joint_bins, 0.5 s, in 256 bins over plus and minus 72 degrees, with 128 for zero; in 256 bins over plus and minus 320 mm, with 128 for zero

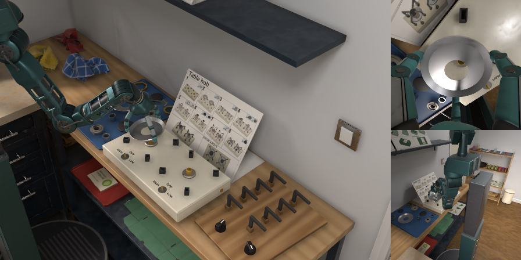R joints 44 18 110 35 -97 133, 438 -250 132, 10 -7 -99, -96 -27 -8, 139, tips 0 -77 153, 68 39 153, -67 39 153. Torso joints 757. Base. Camera -404 -1516 1343, 51 59 -63, 76 -66 0

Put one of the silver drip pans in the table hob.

127 131 112 115 138 144 214 128 128 128 128 128 128 128 128 128 128 128 128 128
